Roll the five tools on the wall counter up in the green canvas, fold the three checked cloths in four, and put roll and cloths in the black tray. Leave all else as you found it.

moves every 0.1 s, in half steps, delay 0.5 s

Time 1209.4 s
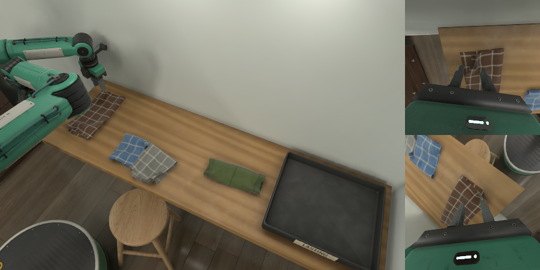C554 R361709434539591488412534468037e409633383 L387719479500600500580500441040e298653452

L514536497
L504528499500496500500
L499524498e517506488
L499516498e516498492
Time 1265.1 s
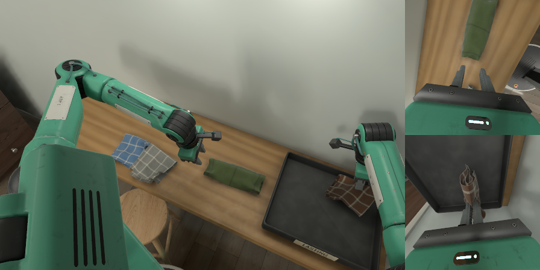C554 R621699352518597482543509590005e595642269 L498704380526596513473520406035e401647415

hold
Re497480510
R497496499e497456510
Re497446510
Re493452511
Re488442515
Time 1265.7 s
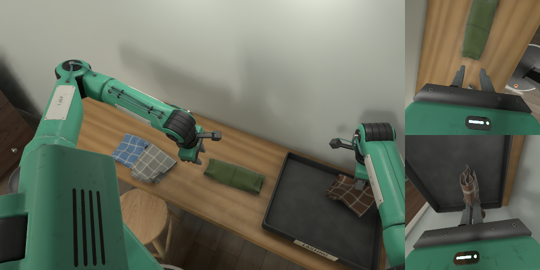C554 R621699351518597482543509590005e595642269 L498704380526596513473520406035e401647415

Re484424520
Re478402527
R501490497502500499500e479424524
Re481456519
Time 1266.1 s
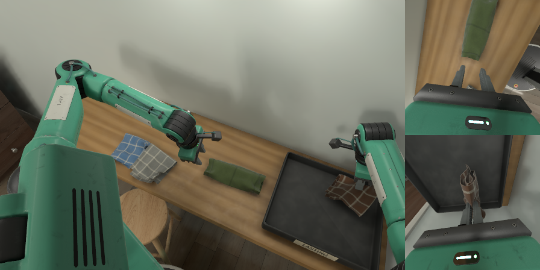C554 R621699352518597482543509590005e595636269 L498704380526596513473520406035e401647415

R501498497 L501498497
Re491492512
hold
hold
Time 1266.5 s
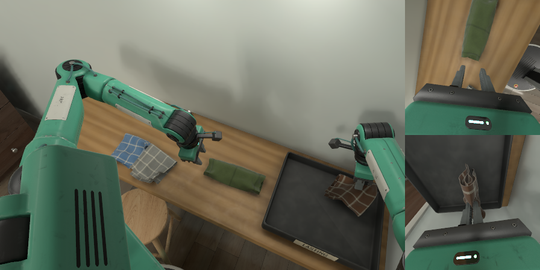C554 R621699352518597481543509590005e592621273 L498704380526596513473520406035e401647415

hold
hold
hold
hold
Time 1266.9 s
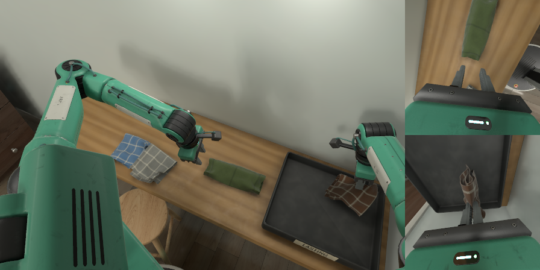C554 R621699351518597482543509590005e590617274 L498704380526596513473520406035e401647415

R486498490
R473498482
R459500474498500501500
R451502469
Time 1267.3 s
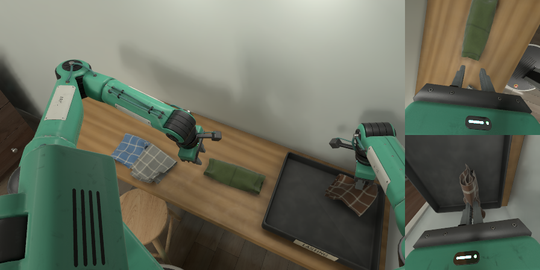C554 R621699352518597482543509590005e590617274 L498704380526596513473520406035e401647415

R449506465496502501500
R455508463497502503500
R463510456495500504500
R468516452495500504500
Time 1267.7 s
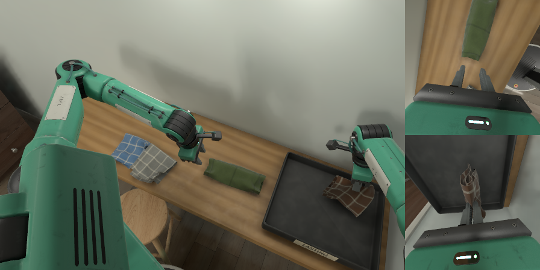C554 R617699350518597482543509590005e591616272 L498704380526596513473520406035e401647415

R476522455493500505500
R486528467491500503500e510530492
R507530491e507544508
R529528517e500544523
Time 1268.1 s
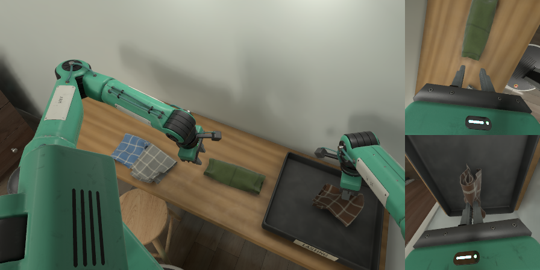C554 R608701342517596480543511589005e592613267 L498704380526596513473520406035e401647415

R543522532e492536537
R545520533e488534544
R545520531e487534541
R543520527e487538541
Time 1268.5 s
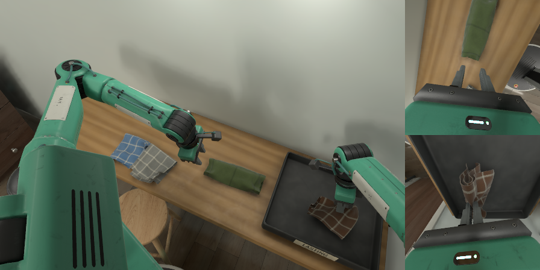C554 R604706334515596474543517589005e595614263 L498704380526596513473520406035e401647415

R538518525e485534541
R533516520
R524510515
R517506511
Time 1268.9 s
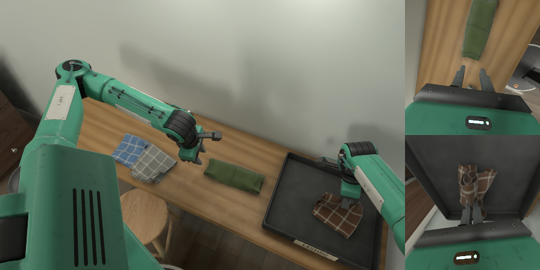C554 R614712342514595474543518589005e593624270 L498704380526596513473520406035e401647415

R510502503
hold
R499498496
hold
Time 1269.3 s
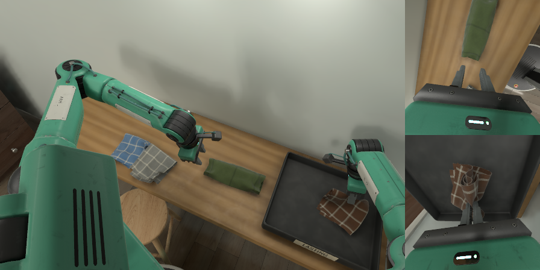C554 R621716347515596474543517589005e591629276 L498704380526596513473520406035e401647415

hold
R495482498
R492462496
R485442493
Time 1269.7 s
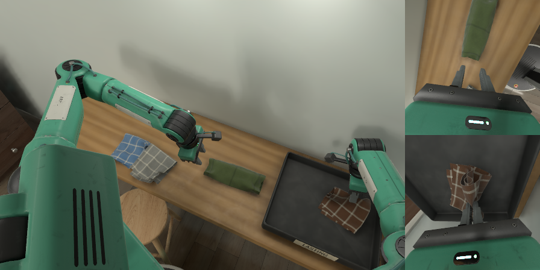C554 R622716348515596474543517589005e590630277 L498704380526596513473520406035e401647415

R477432489
R468436488
R463446485499502503500
R454454482
R444458479496500501500
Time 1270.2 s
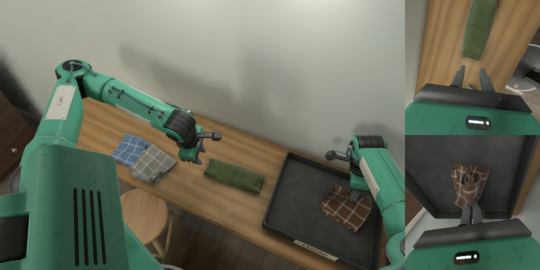C554 R621711348515595474543517589005e591628276 L498704380526596513473520406035e401647415

R434462474
R428466470497500503500
R426472469
R429480466
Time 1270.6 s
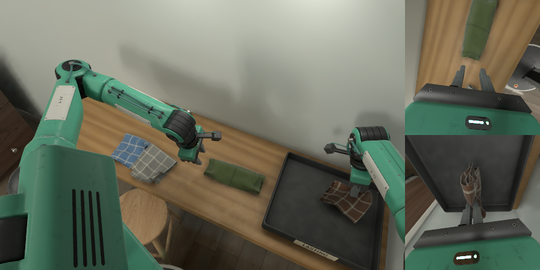C554 R613698345514596474543517588005e592617270 L498704380526596513473520406035e401647415

R432488462496500501500e499478485
R436494461495500504500e499482490
R435498459
R435500455497502503500
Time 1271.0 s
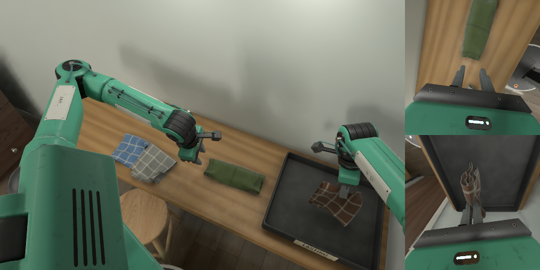C554 R601692340514595473543519588005e593611266 L498704380526596513473520406035e401647415

R435500449494500502500
R440500451494500502500
R462498469
hold
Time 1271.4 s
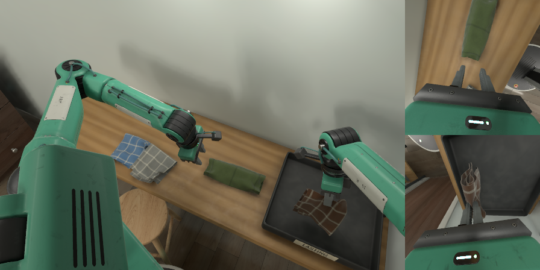C554 R587690332513595470542522588005e593606262 L498704380526596513473520406035e401647415

hold
R499500498
hold
hold
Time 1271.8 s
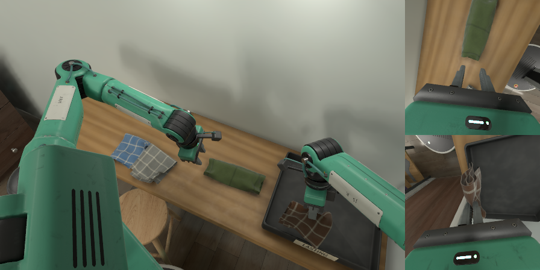C554 R574690323512594468542524587005e593604258 L498704380526596513473520406035e401647415

R477500476499500503500
R457502456497500503500
R451506445496500501500
R455514446496500501500
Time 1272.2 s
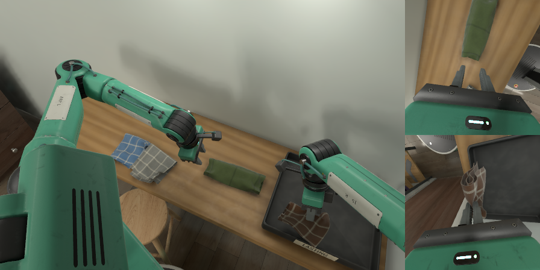C554 R574690322512594468542525587005e594604257 L498704380526596513473520406035e401647415

R463532449497500503500e504508494
R471548459497500503500e504518505
R490558491
R510558522498500501500
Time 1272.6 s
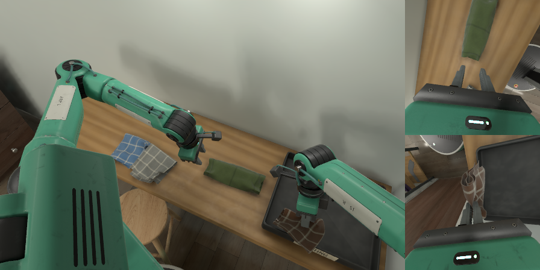C554 R567691315511593466542527587005e594603254 L498704380526596513473520406035e401647415

R525540546500500500500
R531520557
R535510562503500497500
R535510564
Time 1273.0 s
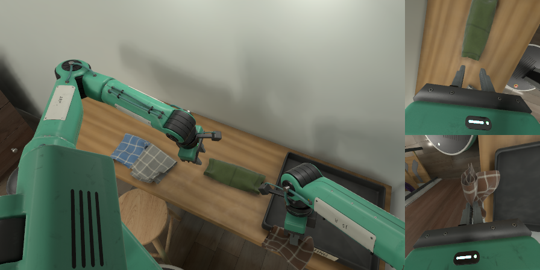C554 R561698308510593464542529586005e595605253 L498704380526596513473520406035e401647415

R538514561504500499500
R541520558504500499500
R546524552506500498500
R548526545
